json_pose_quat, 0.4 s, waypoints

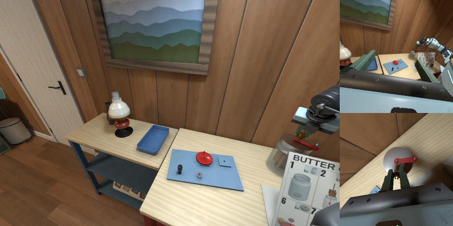R 379 -678 1107, 23 -40 -88, -88 -47 -2, 17. L 367 201 1364, 45 -88 -14, -89 -46 2, 110. Base. Camera 124 -24 1450, 83 -23 -51, -27 -96 0
{"right": {"position": [0.379, -0.678, 1.107], "rotation": [0.116, 0.832, -0.500, 0.210], "gripper": 0.017}, "left": {"position": [0.367, 0.201, 1.364], "rotation": [0.346, 0.650, -0.386, 0.555], "gripper": 0.110}, "base": [0.000, 0.000, 0.000]}

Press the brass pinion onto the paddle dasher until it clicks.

{"right": {"position": [0.377, -0.688, 1.107], "rotation": [0.120, 0.828, -0.505, 0.213], "gripper": 0.000}, "left": {"position": [0.367, 0.202, 1.364]}}
